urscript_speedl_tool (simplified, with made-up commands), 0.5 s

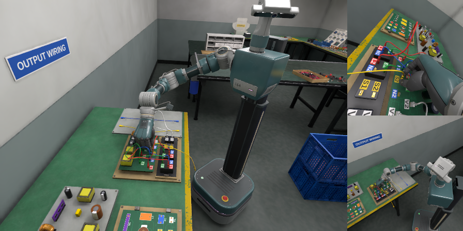R -75 572 606, 16 98 -11, -26 -6 -96, 0, tips 15 35 125, 19 55 126, 7 45 63, -10 43 56, -22 41 51. Base. Camera 1425, 3 54 84, 100 -5 0

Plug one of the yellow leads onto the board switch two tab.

speedl(in_tool([0.000, 0.000, 0.000, 0.00, 0.00, 0.00]), a=5)
rq_move(254)
set_thumb([0.000, 0.000, 0.000])
set_index([0.000, 0.000, 0.000])
set_middle([0.000, 0.000, 0.000])
set_ring([0.000, 0.000, 0.000])
set_little([0.000, 0.000, 0.000])
set_base([0.000, 0.000, 0.000])
